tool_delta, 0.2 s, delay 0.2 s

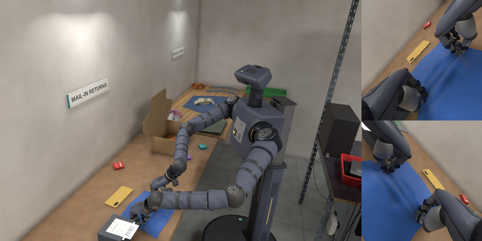R -94 927 1070, -2 100 0, -100 -2 -1, 0, tips 16 35 124, 21 48 125, 5 45 124, -13 47 121, -28 49 110. L -153 928 920, -2 100 1, 77 2 -63, 0, tips 14 -35 123, 21 -42 123, 3 -46 124, -12 -47 122, -28 -49 110. Base. Camera 1742, 1 41 91, 100 -3 0

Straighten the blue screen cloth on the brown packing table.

R500502493500500500500t503529487i498484492m500494496r500500500l500501500 L498500493500500500500t505474489i498511494m502507496l500500500 B500500500
